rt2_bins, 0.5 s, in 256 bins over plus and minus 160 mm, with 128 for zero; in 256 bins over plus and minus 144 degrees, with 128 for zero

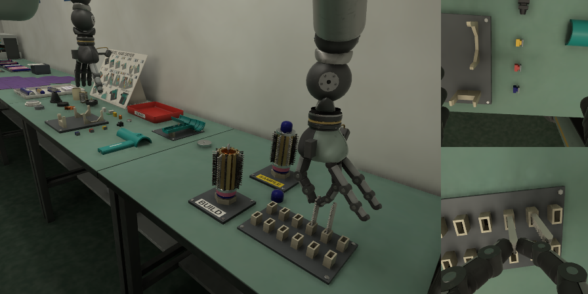R 460 -491 96, -1 -9 -100, 1 -100 9, 1, tips 0 -10 145, 23 103 129, 0 8 148, -23 98 133. L 402 437 182, 0 0 -100, 0 -100 0, 126, tips 0 76 145, 23 -74 147, 0 -74 147, -23 -74 147. Base. Camera -48 -697 404, 67 64 -38, 70 -71 4

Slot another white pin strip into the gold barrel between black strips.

0 128 128 139 128 128 128 255 128 131 126 128 122 134 128 122 124 128 120 135 128 128 128 128 128 128 0 128 128 128 128 128 128 128 128 128 128 128 128 128 128 128
